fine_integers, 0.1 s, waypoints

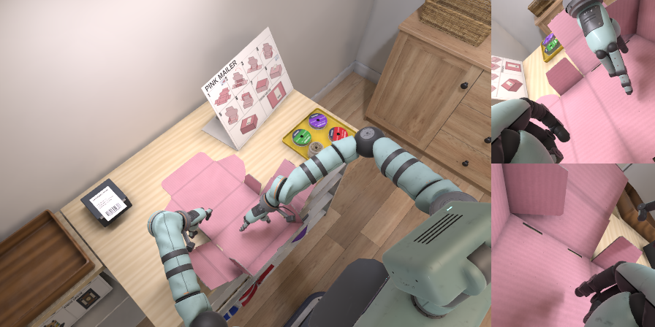R 485 -5 35, 0 -1 -100, 48 88 -1, 60, tips 13 -10 103, 13 87 104, 5 37 63. L 585 134 101, -6 -1 -100, -17 99 0, 29, tips 13 -11 91, 13 -68 92, 6 -36 63. Base. Camera 179 330 1131, 39 -38 -84, -72 -69 -2
48483,-516,3479,7746,30445,-229,5976,1303,-1020,10298,1300,8745,10440,516,3687,6251,58469,13438,10083,2571,-30728,89,2880,1289,-1064,9052,1312,-6764,9165,561,-3644,6278,0,0,0

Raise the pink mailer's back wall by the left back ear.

48515,-20,3515,6673,30703,-227,6004,1301,-983,10375,1360,8895,10358,516,3674,6069,58436,13442,9926,2578,-30727,87,2841,1347,-1106,9069,1282,-6773,9159,562,-3645,6288,-24,-89,3
